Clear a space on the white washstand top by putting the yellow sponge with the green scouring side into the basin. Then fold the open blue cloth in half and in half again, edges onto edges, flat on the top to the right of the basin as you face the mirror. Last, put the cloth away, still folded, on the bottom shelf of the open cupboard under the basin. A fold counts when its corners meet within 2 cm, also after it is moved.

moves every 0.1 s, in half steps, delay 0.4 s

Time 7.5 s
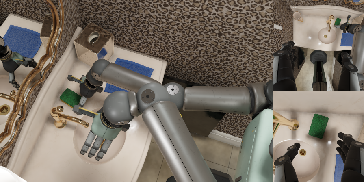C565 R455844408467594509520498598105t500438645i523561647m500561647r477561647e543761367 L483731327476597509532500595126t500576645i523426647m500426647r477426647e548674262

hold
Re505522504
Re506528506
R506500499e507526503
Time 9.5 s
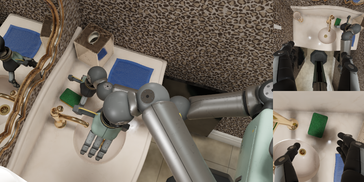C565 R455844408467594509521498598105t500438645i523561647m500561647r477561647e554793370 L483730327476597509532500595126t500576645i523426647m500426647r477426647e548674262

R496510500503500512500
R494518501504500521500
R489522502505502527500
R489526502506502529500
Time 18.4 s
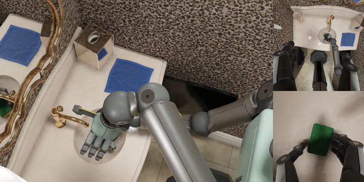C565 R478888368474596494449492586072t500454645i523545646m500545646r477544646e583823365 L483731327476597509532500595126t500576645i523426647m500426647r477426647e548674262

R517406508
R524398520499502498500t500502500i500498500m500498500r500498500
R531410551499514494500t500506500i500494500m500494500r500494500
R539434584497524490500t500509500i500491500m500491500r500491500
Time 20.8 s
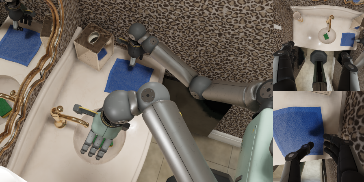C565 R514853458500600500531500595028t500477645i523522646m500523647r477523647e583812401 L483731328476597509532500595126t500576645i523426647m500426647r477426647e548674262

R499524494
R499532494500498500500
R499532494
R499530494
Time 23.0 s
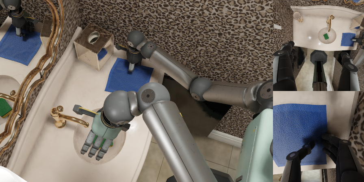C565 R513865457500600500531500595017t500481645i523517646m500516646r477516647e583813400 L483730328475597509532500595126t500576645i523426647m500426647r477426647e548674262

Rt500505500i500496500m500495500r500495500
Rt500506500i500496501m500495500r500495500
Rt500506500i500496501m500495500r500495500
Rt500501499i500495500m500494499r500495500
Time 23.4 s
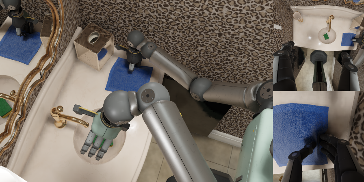C565 R513865457500600500531500595007t500486645i523513646m500511646r477511647e583813400 L483731328476597509532500595126t500576645i523426647m500426647r477426647e548674262

R502504499i500494500m500498499r500495500
R502504499i500494500r500495500
Ri500494500
R502502496t500503499i500499499m500498499r500499499
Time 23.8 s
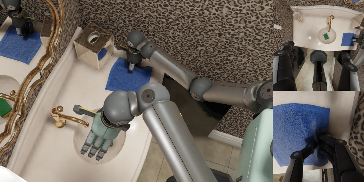C565 R513865457500600500531500595003t500489646i523509647m500510648r477506647e583813400 L483730327475597509532500595126t500576645i523426647m500426647r477426647e548674262

Rt500506498i500498498m500496499r500498498
Rt500509497i500497498m500494498r500497498
Rt500510496r500496498
Ri500497499
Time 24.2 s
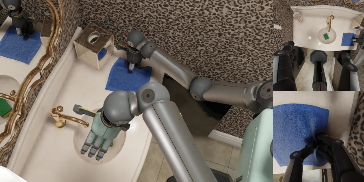C565 R513865457500600500531500595003t500488645i523504647m500509647r477502647e583813400 L483731328476597509532500595126t500576645i523426647m500426647r477426647e548674262

hold
hold
hold
R499486487
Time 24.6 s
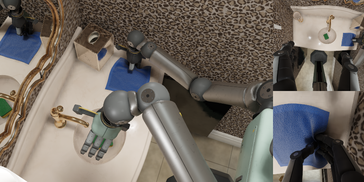C565 R513865457500600500531500595002t500489645i523502646m500509647r477499645e583813400 L483731328476597509532500595126t500576645i523426647m500426647r477426647e548674262

R495476477
R492470467
R491470461
R489478451502498499500
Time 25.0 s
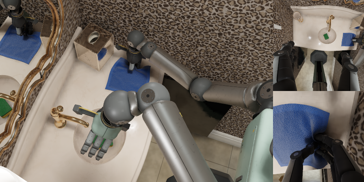C565 R513864456500600500531500595002t500490645i523501645m500509647r477498645e583813399 L483731328476597509532500595126t500576645i523426647m500426647r477426647e548674262

R487490447
R486498450
R489504455
R492506463
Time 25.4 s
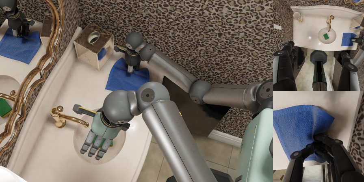C565 R510859448500600500530500595002t500490645i523501645m500509647r477498645e583815396 L483730328476597509532500595126t500576645i523426647m500426647r477426647e548674262

R494506471
R496504482498498501500
hold
hold
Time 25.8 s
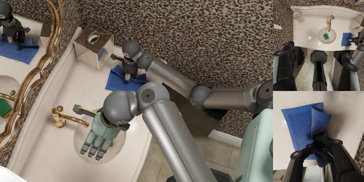C565 R507860439500600501530499595002t500490645i523501645m500509647r477498645e583817391 L483731328476597509532500595126t500576645i523426647m500426647r477426647e548674262

hold
hold
hold
hold
R499498491
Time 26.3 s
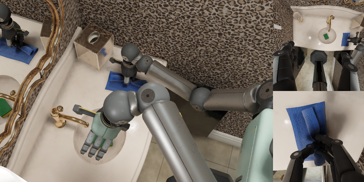C565 R507860437500600500529500596002t500490645i523500645m500509647r477498645e583818390 L483731328476597509532500595126t500576645i523426647m500426647r477426647e548674262

R497498483
R495498480
R494496483
R498496489t500505498i500503500m500496498r500504501
Rt500499499i500509501m500501499r500511502
Rt500494500i500513501m500504499r500516502
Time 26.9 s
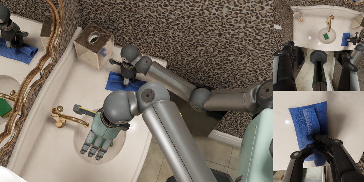C565 R506861434500600500529500596002t500490645i523500645m500509647r477498645e583818389 L483731328476597509532500595126t500576645i523426647m500426647r477426647e548674262

Ri500512501m500505499
Rt500494501
R501498497t500497500
hold
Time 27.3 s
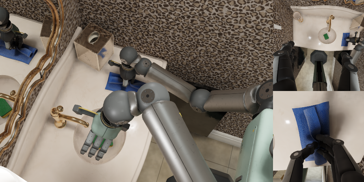C565 R505860433500600500529500596004t500489644i523507646m500511647r477506646e583818389 L483731328476597509532500595126t500576645i523426647m500426647r477426647e548674262

R501498497t500498500i500502501m500501501r500502500
R499498487t500495500i500505500m500505500r500505499
R495496477t500492500i500508500m500508500r500509500
R493496474m500507500
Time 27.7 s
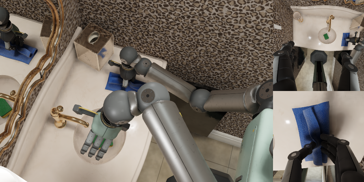C565 R505860433500600500529500596013t500484645i523514646m500515646r477514647e583818389 L483731328476597509532500595126t500576645i523426647m500426647r477426647e548674262

R492494472i500505500
R494496471r500502500
R494496471
R492496472
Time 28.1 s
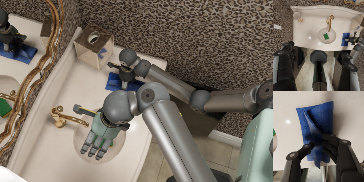C565 R504860430500600500529500596025t500478645i523521646m500521646r477521647e583818387 L483731328476597509532500595126t500576645i523426647m500426647r477426647e548674262

R491494470
R493492469
R493486469502500503500
R495472480504498507500
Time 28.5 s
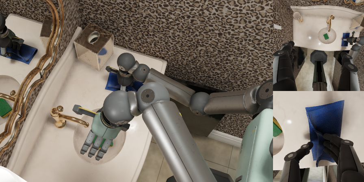C565 R502860424500600500529500596029t500476645i523523646m500523646r477523647e582819385 L483731328476597509532500595126t500576645i523426647m500426647r477426647e548674262

R497464495505492511500
R494472506502474508500
R491484512503456501500
R486490520504442500500
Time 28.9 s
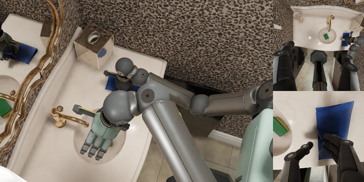C565 R500857418497600501529499596029t500476645i523523646m500523646r477523647e583820383 L483731328476597509532500595126t500576645i523426647m500426647r477426647e548674262

R486496523504436500500
R485496525504434500500
R485496525503432498500
R485494525503432498500
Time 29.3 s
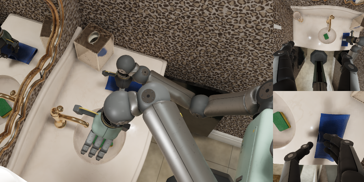C565 R498853421494600503499497600029t500476645i523523646m500523646r477523647e581819383 L483730328476597509532500595126t500576645i523426647m500426647r477426647e548674262

R485494525501432497500
R483494527500434496500
R483494527501434495500
R486496523501438495500
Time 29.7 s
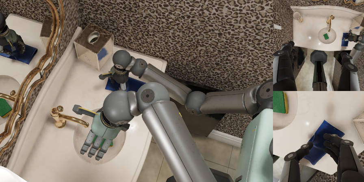C565 R494852427494600502450495586029t500476645i523523646m500523646r477523647e576814386 L483731328476597509532500595126t500576645i523426647m500426647r477426647e548674262

R488496519500446496500
R492494514501458497500
R496494509499472498500
R499496503500486500500
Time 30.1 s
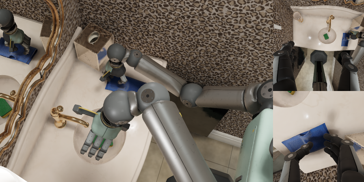C565 R490852433499600500415499552029t500476645i523523646m500523646r477523647e570806392 L483731328475597509532500595126t500576645i523426647m500426647r477426647e548674262

hold
hold
hold
hold
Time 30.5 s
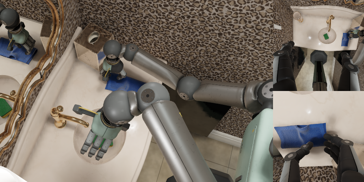C565 R489851436500600500405500531029t500476645i523523646m500523646r477523647e567801395 L483731328475597509532500595126t500576645i523426647m500426647r477426647e548674262

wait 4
R520500483t500496500i500504500m500504500r500504500
R540506469t500493500i500507500m500507500r500507500
R552514459501500502500t500490500i500510500m500510500r500510500
R555518460
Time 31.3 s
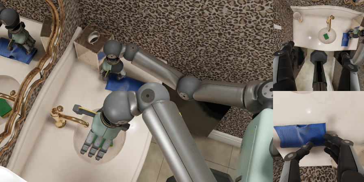C565 R489851435500600500405500531029t500476645i523523646m500523646r477523647e567801395 L483731328476597509532500595126t500576645i523426647m500426647r477426647e548674262

R541528471
R519536486
R507538496
R503534498
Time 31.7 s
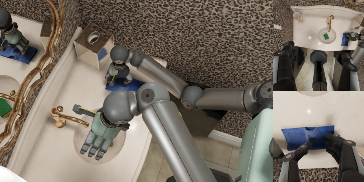C565 R498854428499600501405499531045t500468645i523531647m500531647r477531647e575813386 L483731328476597509532500595126t500576645i523426647m500426647r477426647e548674262

R502520499
hold
hold
R502496496
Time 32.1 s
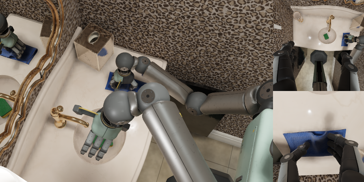C565 R501862426499600501405499531049t500466645i523533647m500533647r477533647e578816385 L483731328476597509532500595126t500576645i523426647m500426647r477426647e548674262

hold
hold
R502500499
hold
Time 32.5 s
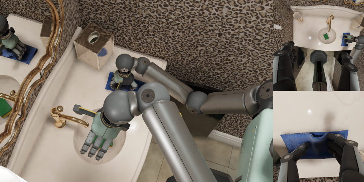C565 R501863426499600501405499531049t500466645i523533647m500533647r477533647e579816385 L483730328475597509532500595126t500576645i523426647m500426647r477426647e548674262

R503502498
R502502496
R501504497t500498500i500502500m500502500r500502500
R500506500499500503500t500497500
Rt500496500i500504500m500504500r500504500
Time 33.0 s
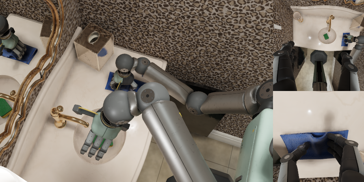C565 R501863426499600501405499531049t500466645i523533647m500533647r477533647e579816385 L483731328476597509532500595126t500576645i523426647m500426647r477426647e548674262

Rt500495500i500505500m500505500r500505500
Rt500494500i500506500m500506500r500506500
hold
Rt500495500i500504500m500504500r500504500
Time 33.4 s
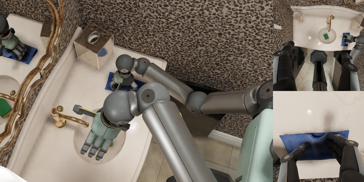C565 R501864426498600500405498531051t500465645i523534646m500533646r477534647e579817385 L483730327476597509532500595126t500576645i523426647m500426647r477426647e548674262

Rm500504501
R503502498t500494501i500506501m500506501r500506501
Rt500494501
Rt500492500i500507500m500507500r500507500
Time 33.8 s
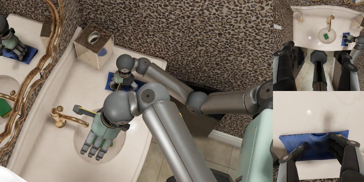C565 R501864426498600500405498531058t500461644i523537646m500537646r477537646e579817385 L483731328476597509532500595126t500576645i523426647m500426647r477426647e548674262

Rt500492500i500507500r500507500
Rt500491500i500508500m500507500r500508500
Rt500491500i500507500m500507500r500507500
Ri500505500
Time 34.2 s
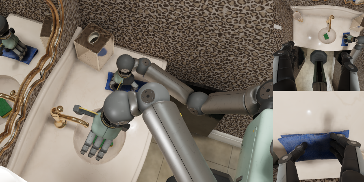C565 R501864426498600500405498531065t500458645i523541647m500541647r477541647e579817385 L483730327475597509532500595126t500576645i523426647m500426647r477426647e548674262

hold
Rt500504500i500499500m500499500r500499500
Rt500515499i500493500m500493500r500493500
Rt500524497i500488499m500487499r500487499
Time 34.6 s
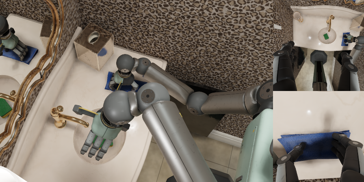C565 R501864426498600500405498531076t500452645i523546647m500546647r477546647e579817385 L483731327476597509532500595126t500576645i523426647m500426647r477426647e548674262

Rt500525496i500486499m500486499r500486499
R503502498t500517497i500488499m500488499r500488499
Rt500508499i500491500m500491500r500491500
Rt500502501i500493500m500493500r500493500
Rt500499501
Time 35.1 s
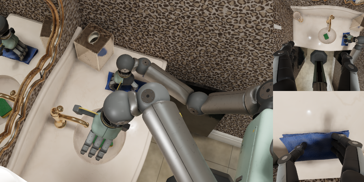C565 R501864426498600500405498531056t500465644i523539646m500539646r477539646e579817385 L483731328476597509532500595126t500576645i523426647m500426647r477426647e548674262

Rt500498501m500496500
Rt500498501r500498500
Rt500496502i500501501m500500501r500500501
Rt500481506i500515504m500515504r500515504
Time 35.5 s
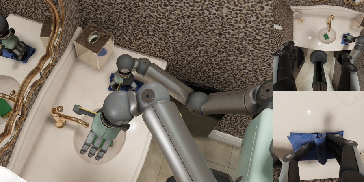C565 R501865426498600500405498531035t500476642i523529646m500529646r477529646e579817385 L483731328476597509532500595126t500576645i523426647m500426647r477426647e548674262

R505502497t500460505i500534504m500534504r500534504
Rt500453501i500540501m500540501r500540501
R502506496499500498500t500457496i500535497m500535497r500535497
Rt500465491i500530492m500530492r500530492
Rt500474489i500522492m500522492r500523492
